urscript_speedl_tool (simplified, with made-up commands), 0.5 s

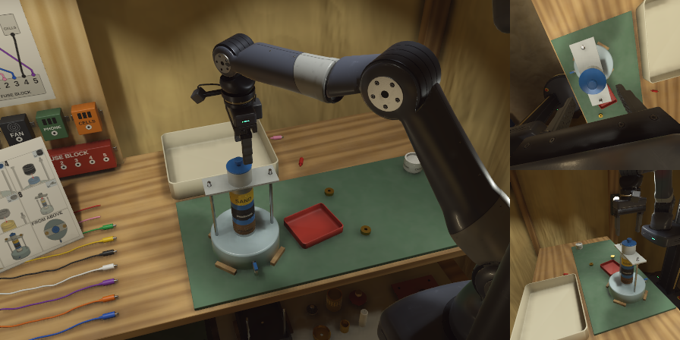R -57 627 836, 0 100 0, -24 0 97, 78. Base. Camera 1761, -3 64 77, 100 5 0

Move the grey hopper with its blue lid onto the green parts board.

speedl(in_tool([-0.001, -0.001, 0.116, 0.00, 0.01, -0.01]), a=5)
rq_move(74)
set_base([0.000, 0.000, 0.000])
